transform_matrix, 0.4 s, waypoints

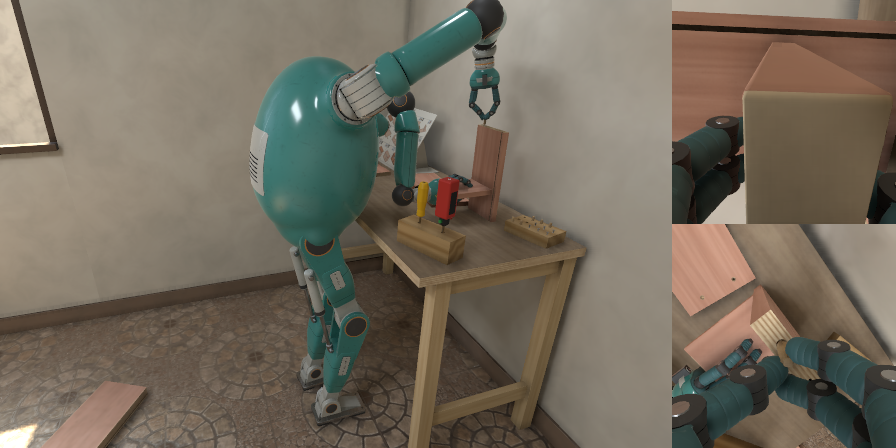R 532 -67 1099, 16 -4 -99, 77 -61 15, 0, tips 0 -6 145, 12 9 147, -12 2 144. L 470 -100 860, 100 -9 0, 0 1 -100, 11, tips 0 14 144, 12 -14 146, -12 -14 145. Base. Camera -434 -1180 1325, 34 85 -41, 93 -37 1
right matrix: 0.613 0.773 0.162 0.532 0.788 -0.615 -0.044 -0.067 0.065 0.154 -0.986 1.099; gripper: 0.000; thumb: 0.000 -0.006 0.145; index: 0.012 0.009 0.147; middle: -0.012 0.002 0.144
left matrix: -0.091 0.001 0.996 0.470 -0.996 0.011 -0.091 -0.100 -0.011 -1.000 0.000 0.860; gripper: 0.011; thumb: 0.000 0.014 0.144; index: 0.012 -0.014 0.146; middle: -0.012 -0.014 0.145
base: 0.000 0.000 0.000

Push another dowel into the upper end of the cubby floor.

right matrix: 0.613 0.773 0.163 0.534 0.787 -0.615 -0.044 -0.068 0.066 0.155 -0.986 1.093; thumb: 0.000 0.005 0.139; index: 0.012 -0.008 0.139; middle: -0.012 -0.003 0.142
left matrix: -0.091 -0.004 0.996 0.470 -0.996 0.012 -0.091 -0.100 -0.012 -1.000 -0.005 0.861; gripper: 0.000; thumb: 0.000 -0.026 0.117; index: 0.012 0.023 0.122; middle: -0.012 0.022 0.123
